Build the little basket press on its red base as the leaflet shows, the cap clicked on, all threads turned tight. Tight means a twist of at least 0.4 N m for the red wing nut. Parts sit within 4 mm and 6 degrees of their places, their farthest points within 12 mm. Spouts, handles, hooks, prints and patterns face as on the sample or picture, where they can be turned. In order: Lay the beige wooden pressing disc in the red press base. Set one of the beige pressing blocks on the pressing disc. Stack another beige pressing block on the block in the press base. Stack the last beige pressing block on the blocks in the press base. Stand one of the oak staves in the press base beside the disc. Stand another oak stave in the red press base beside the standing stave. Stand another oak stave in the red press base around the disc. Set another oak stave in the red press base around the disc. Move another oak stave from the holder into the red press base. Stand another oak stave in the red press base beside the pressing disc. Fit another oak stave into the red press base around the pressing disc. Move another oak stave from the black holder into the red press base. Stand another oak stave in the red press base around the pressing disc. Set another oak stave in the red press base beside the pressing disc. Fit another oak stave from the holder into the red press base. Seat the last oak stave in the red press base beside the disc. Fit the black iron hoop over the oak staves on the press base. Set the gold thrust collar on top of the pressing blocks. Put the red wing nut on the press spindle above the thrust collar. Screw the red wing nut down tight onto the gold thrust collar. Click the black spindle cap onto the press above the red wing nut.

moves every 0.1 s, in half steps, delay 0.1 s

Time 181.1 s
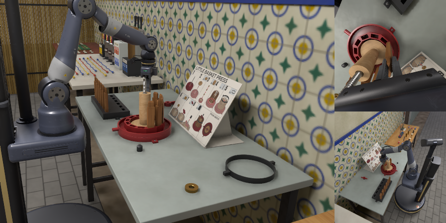C519 R484602616500600499513501599013e418502580

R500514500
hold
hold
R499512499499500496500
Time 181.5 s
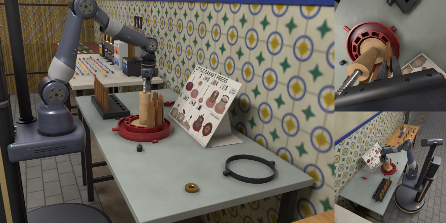C519 R484603616499600500511501599013e419503581

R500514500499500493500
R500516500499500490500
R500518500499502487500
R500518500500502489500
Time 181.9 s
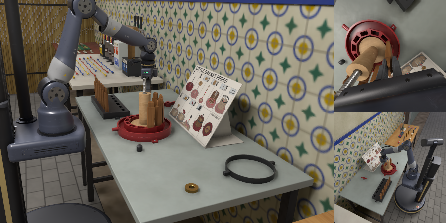C519 R484603616505600499511501599013e417502580

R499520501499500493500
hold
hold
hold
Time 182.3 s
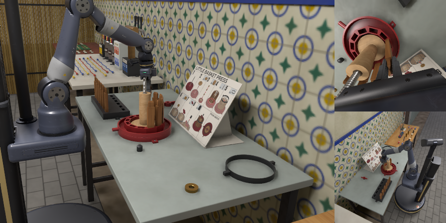C519 R485603616510600498511501599013e416501580

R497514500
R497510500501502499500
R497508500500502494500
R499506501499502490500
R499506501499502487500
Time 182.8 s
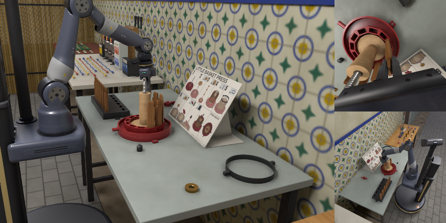C519 R484603616513599498512501599013e414501580

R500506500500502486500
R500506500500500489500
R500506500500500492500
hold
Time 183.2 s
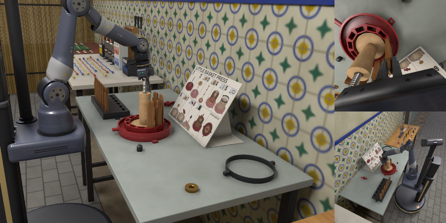C519 R484603616520598497512500599013e412500579

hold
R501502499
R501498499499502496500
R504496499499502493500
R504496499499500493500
